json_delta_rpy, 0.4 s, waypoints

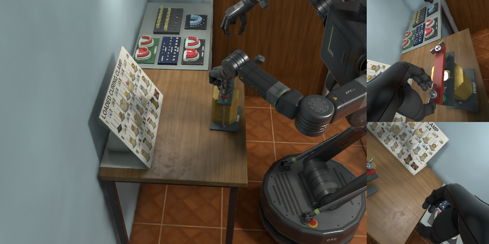R 398 -285 263, 0 0 -100, 100 -2 0, 31, tips 15 24 124, 24 70 126, 6 69 125, -10 40 66, -21 39 60. L 503 8 212, -1 1 -100, -22 98 1, 26, tips 11 -27 124, 24 -66 125, 6 -70 126, -10 -40 66, -21 -39 60. Base. Camera 804 1169 1219, -9 -71 -70, -99 15 -3

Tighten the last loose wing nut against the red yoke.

{"right": {"position": {"x": 0.4, "y": -0.2, "z": 0.4}, "rotation": {"roll": 0.2, "pitch": 0.1, "yaw": 0.8}, "thumb": {"thumb_x": -0.2, "thumb_y": -0.2, "thumb_z": 0.0}, "index": {"index_x": 0.0, "index_y": -1.0, "index_z": 0.0}, "middle": {"middle_x": 0.0, "middle_y": 0.2, "middle_z": 0.1}, "ring": {"ring_x": -0.1, "ring_y": -0.4, "ring_z": 0.0}, "little": {"little_x": 0.5, "little_y": -0.7, "little_z": -0.4}}, "left": {"position": {"x": -5.7, "y": 24.7, "z": 46.2}, "rotation": {"roll": 0.0, "pitch": 0.0, "yaw": 14.3}, "grip": 0.26, "thumb": {"thumb_x": -2.9, "thumb_y": 0.9, "thumb_z": -0.9}, "index": {"index_x": -0.7, "index_y": 0.1, "index_z": -0.3}, "middle": {"middle_x": 0.0, "middle_y": -0.2, "middle_z": 0.0}, "ring": {"ring_x": 0.0, "ring_y": -0.1, "ring_z": 0.1}, "little": {"little_x": 0.4, "little_y": 0.0, "little_z": 0.7}}, "base": {"forward": 0.1, "left": -0.2, "turn_left": 0.0}}
